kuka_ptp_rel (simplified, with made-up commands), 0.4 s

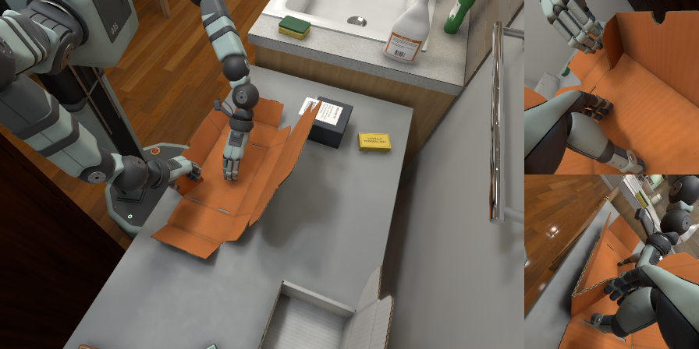R joints 148 48 -34 124 -25 -16 -108, 337 -323 70, 4 3 -100, 52 85 5, 31, tips 12 18 104, 18 61 106, 3 61 105, -11 62 102. L joints 90 -21 47 52 12 -30 -88, 445 -217 14, 0 -1 -100, 16 99 -1, 79, tips 13 7 104, 18 -85 105, 4 -86 105, -10 -85 103. Torso joints 735. Base. Camera 593 -722 773, -7 53 -84, 99 13 0

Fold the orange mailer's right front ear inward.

R: PTP_REL {A1 2.77, A2 12.18, A3 -9.31, A4 -7.95, A5 -11.32, A6 -6.26, A7 -8.41}
R: GRIP(31.1)
L: PTP_REL {A1 -0.06, A2 0.24, A3 -0.01, A4 0.03, A5 -0.15, A6 -0.10, A7 -0.12}
L: GRIP(80.4)
